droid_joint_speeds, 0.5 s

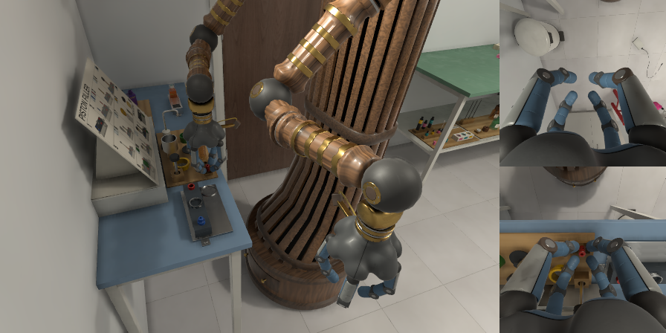R joints 48 40 -109 109 37 -93 35, 476 -48 845, 0 0 -100, 83 55 0, 26, tips 0 -23 179, 23 0 179, 0 23 179, -23 0 179. L joints -27 42 99 115 -43 -103 -56, 416 545 925, -2 -2 -100, -86 -50 2, 40, tips 0 30 179, 30 0 179, 0 -30 179, -30 0 179. Torso joints 511. Base. Camera 775 732 1514, -40 -66 -63, -86 51 2

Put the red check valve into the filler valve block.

[0.00, 0.00, 0.00, 0.00, 0.00, 0.00, 0.00, 0.96, 0.000, 0.020, 0.000, -0.022, 0.000, 0.001, 0.000, -0.018, 0.000, 0.019, 0.000, 0.001, 0.00, 0.00, 0.00, 0.00, 0.00, 0.00, 0.00, 0.79, 0.000, 0.000, 0.000, 0.000, 0.000, 0.000, 0.000, 0.000, 0.000, 0.000, 0.000, 0.000, 0.000, 0.000, 0.000, 0.000]
